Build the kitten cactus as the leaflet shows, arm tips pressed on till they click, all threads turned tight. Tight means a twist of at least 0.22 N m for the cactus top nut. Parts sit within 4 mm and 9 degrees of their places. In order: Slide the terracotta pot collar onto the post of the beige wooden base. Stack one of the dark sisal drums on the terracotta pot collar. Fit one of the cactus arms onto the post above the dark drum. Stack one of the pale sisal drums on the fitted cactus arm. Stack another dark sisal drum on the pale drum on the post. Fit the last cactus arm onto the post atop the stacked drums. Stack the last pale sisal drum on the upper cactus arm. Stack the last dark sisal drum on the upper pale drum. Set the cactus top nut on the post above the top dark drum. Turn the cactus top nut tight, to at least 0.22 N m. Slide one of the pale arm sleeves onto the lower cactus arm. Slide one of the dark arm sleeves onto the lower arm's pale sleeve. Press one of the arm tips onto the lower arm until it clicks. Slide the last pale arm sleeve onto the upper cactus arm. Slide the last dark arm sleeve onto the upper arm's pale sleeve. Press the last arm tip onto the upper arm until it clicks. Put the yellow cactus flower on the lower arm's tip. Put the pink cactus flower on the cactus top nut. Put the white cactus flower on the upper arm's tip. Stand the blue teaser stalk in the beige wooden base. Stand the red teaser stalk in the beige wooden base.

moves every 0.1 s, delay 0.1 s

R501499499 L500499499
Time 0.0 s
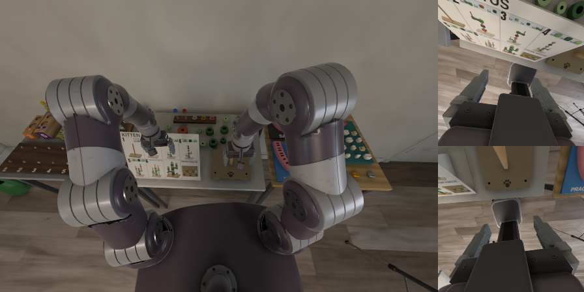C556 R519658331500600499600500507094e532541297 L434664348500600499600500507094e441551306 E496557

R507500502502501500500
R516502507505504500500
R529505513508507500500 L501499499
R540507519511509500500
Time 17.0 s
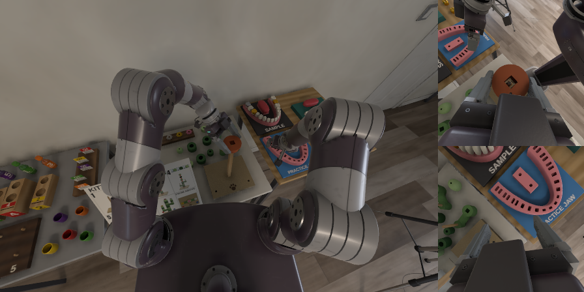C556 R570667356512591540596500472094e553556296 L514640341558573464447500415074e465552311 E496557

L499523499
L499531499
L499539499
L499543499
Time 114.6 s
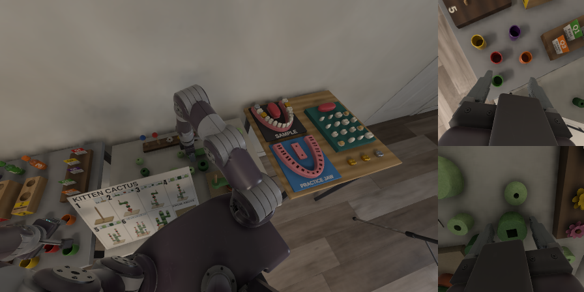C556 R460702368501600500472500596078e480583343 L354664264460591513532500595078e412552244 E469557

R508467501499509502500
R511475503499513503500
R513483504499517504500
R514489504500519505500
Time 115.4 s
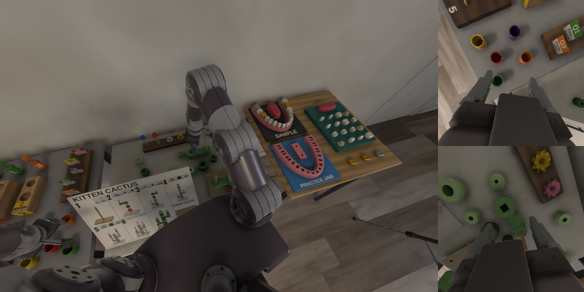C556 R469685371490599501513500599078e492567341 L354664264460591513532500595078e412552245 E469557

R517492504502519504500
R517491503502518504500
R517492502502518504500
R518492503502518504500
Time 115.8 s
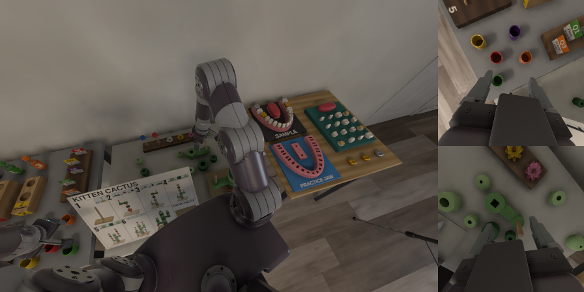C556 R475682373484598507540500591078e498563340 L354664264460591513532500595078e412552245 E469557

R517491503502518504500
R518491502503519504500
R519491501503518503500
R519491501503518503500
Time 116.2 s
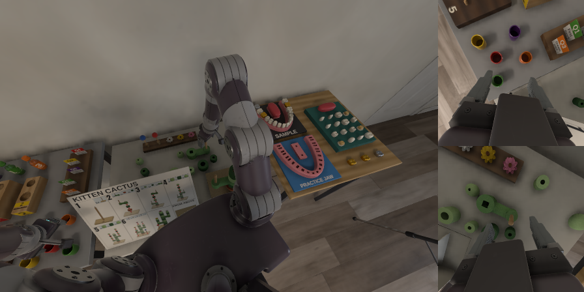C556 R483679374482597516565500576078e504559338 L354664264460591513532500595078e412552244 E469557

R519491501504519503500
R520491500504519503500
R520490500504518503500
R520490500505518503500
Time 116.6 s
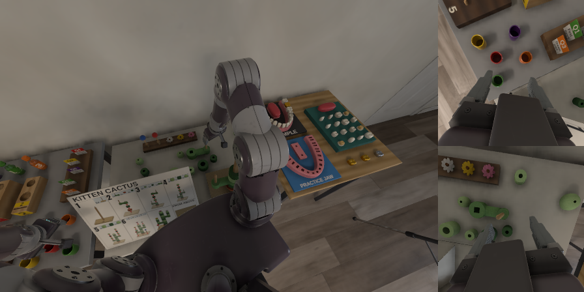C556 R491675375483595526583500555078e510558330 L354664264460591513532500595078e412552245 E469557

R521490500505518502500
R522490500505518501500
R521490499505517501500
R521490498503512501500
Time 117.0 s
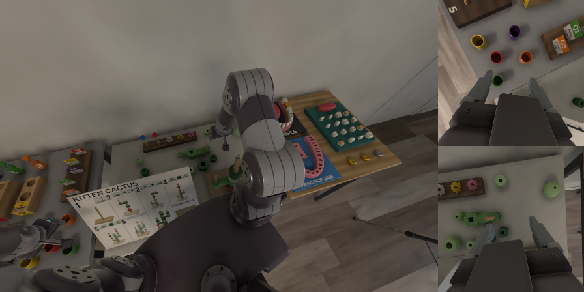C556 R500670376488592537595500531078e515557320 L354664264460591513532500595078e412552245 E469557

R519490498502507500500
R512494499
hold
R501500499
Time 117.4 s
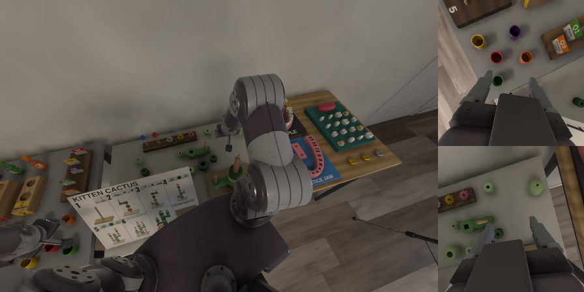C556 R507667376493590542598500518078e518556315 L354664264460591513532500595078e411552245 E469557

hold
hold
hold
R500495500e500495501 L501495500e500496500
R500488500e500489501 L501488500e500489500
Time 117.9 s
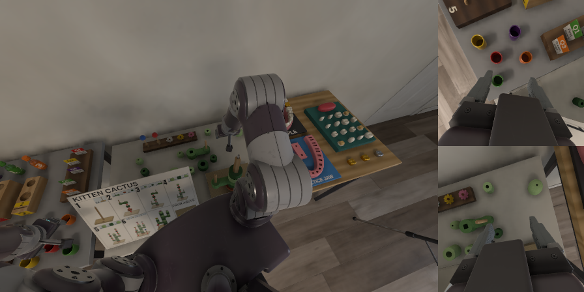C556 R507667375493590542598499518078e518556315 L354664264460591513532500595078e412552245 E469557

R501482499e500482501 L500481499e500482500
R501476499e500477501 L500476499e501478500
R500471500e500472501 L501472499e503475499
R500473500e500473501 L501473499e502475499
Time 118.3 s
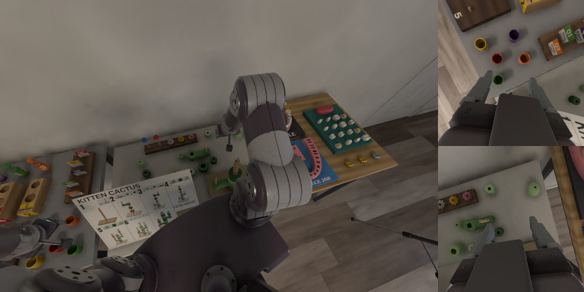C556 R507666375493591542598499518078e518555315 L354663264460591513532500595078e412552245 E469557

R501477499e500477501 L500476500e500477500
R501478499e500478501 L500478500e499478500
R500477500e500477501 L500477500e500477500
R500478499e500478501 L501478499e499478500
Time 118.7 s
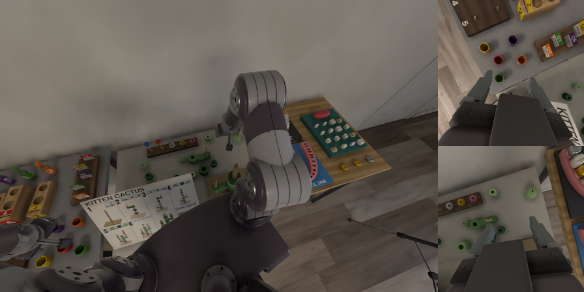C556 R507665375493591542598499518078e518554315 L354662264460591513532500595078e413551244 E469557

R501478499e500479500 L501478499e499478500
R501482499e500482500 L501481499e497480501
R501488500e500489501 L501488499e496486501
hold
